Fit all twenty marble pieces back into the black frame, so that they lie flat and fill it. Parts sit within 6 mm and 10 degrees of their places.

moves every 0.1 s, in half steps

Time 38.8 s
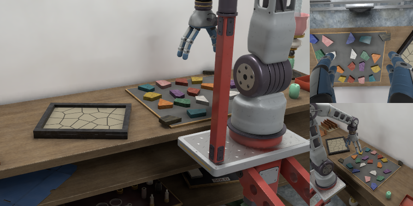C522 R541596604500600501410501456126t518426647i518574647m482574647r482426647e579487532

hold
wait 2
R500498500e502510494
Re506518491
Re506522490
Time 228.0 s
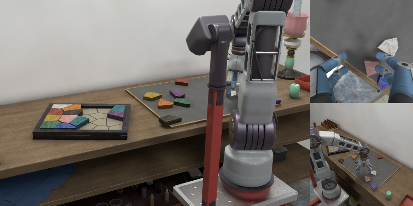C522 R577637616501600503536497593067t519459644i518542643m482542643r482459643e574535531

R575520524
R547526517498498499500
R522524509
R507514503499500497500
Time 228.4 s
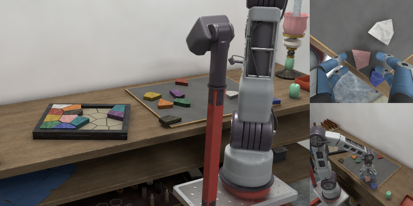C522 R591642620500600501534499594067t519459644i518542643m482542643r482459643e575534539

hold
hold
hold
hold
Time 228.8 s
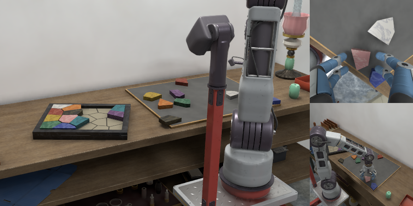C522 R591643621501600501534499594067t519459644i518542643m482542643r482459643e575534540

R500516500t500504495i500496495m500496495r500503495
R499534502t500505493i500495493m500495493r500505493
R499538502i500495493m500495493r500504493
R500530500t500502496i500496493m500496493r500504493
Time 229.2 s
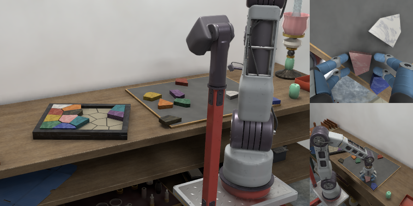C522 R591649621501600501534499594056t519464637i518536636m482536636r482464636e575535543

R500518500t500502498i500495494m500496494r500505494
R500508500t500501498i500495496m500495496r500505496
Rt500502497i500496498m500495498r500505498
Rt500503496i500496499m500496499r500504500
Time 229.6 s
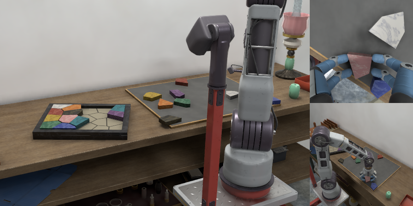C522 R591650621501600501534499594049t519466633i518530631m482530631r482471631e576535545

Rt500504497i500495500m500495500r500505500
Rt500499502i500500499m500495500r500505500
Rm500495500r500505500
Rt500500501i500498499m500499499r500501499
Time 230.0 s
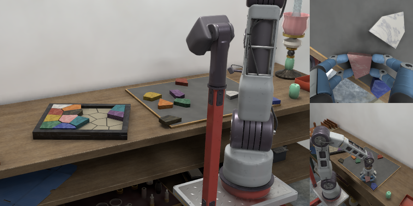C522 R591650621501600501534498594049t519465634i518531631m482526631r482473631e576535545

Rt500507496i500491497m500493497r500507496
Rt500512495i500485495m500487494r500514494
Rt500514494i500481492m500483492r500518492
hold
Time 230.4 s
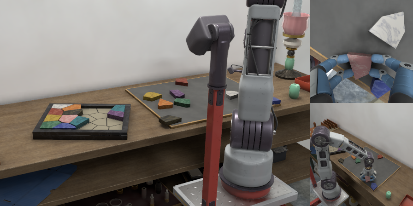C522 R591650621501600501534499594045t519468632i518528630m482525630r482475630e576535545

Ri500482493
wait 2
R500496500
R500490500499498502500
R498476499
